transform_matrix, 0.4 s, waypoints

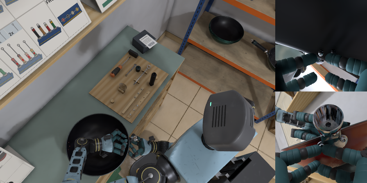R 262 193 62, 53 79 32, 84 -44 -32, 0, tips 19 -6 109, 19 9 109, -19 2 109, -19 -8 119. L 273 177 98, -41 -88 -22, 84 -27 -47, 11, tips 19 14 109, 19 -14 109, -19 -14 109, -19 14 109. Base. Camera 105 348 1090, 32 -34 -88, -60 -80 9
right matrix: 0.110 0.841 0.529 0.262 -0.434 -0.438 0.787 0.193 0.894 -0.316 0.317 0.062; gripper: 0.000; thumb: 0.019 -0.006 0.109; index: 0.019 0.009 0.109; middle: -0.019 0.002 0.109; ring: -0.019 -0.008 0.119
left matrix: -0.359 0.838 -0.411 0.273 0.381 -0.270 -0.884 0.177 -0.852 -0.474 -0.223 0.098; gripper: 0.011; thumb: 0.019 0.014 0.109; index: 0.019 -0.014 0.109; middle: -0.019 -0.014 0.109; ring: -0.019 0.014 0.109
base: 0.000 0.000 0.000

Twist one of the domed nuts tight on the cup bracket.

right matrix: 0.109 0.840 0.531 0.262 -0.433 -0.441 0.786 0.193 0.895 -0.315 0.316 0.062; thumb: 0.019 -0.004 0.107; index: 0.019 0.006 0.107; middle: -0.019 0.000 0.107; ring: -0.019 -0.006 0.118
left matrix: -0.952 0.197 -0.236 0.285 0.294 0.366 -0.883 0.178 -0.088 -0.909 -0.406 0.082; thumb: 0.019 0.013 0.109
base: 0.000 0.001 0.000
